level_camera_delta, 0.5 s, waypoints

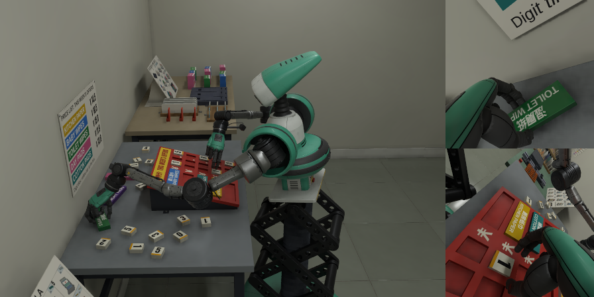R -49 868 1789, -24 97 -1, -5 -2 -100, 46, tips 15 17 124, 24 78 126, 6 77 125, -10 40 64, -21 39 57. L -501 944 1469, 1 100 -1, 91 0 42, 42, tips 15 -18 124, 24 -75 125, 6 -75 125, -10 -40 65, -21 -40 58. Base. Camera 967, -1 41 91, 100 2 0

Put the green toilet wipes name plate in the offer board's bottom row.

R387461544491544493501t500500500i500500500m500500500r500500503l500500501 L517456507500513501485t501482497i499511498m500510497r500500494l500499496 B500500500
